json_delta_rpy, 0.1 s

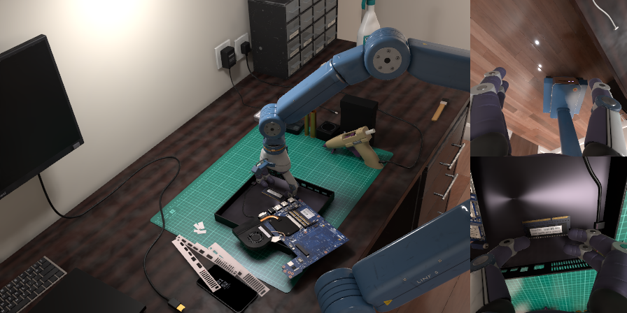R 635 -410 11, 0 0 -100, 61 -79 0, 52, tips 0 -37 135, 12 35 132, -12 29 131. L 659 226 130, 0 0 -100, 0 -100 0, 126, tips 0 75 145, 12 -74 147, -12 -74 147. Camera 810 625 958, -5 -79 -61, -98 14 -10

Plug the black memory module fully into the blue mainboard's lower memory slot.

{"right": {"grip": 0.28, "thumb": {"thumb_x": 0.0, "thumb_y": 0.5, "thumb_z": -0.9}, "middle": {"middle_x": 0.0, "middle_y": -1.0, "middle_z": -0.4}}}
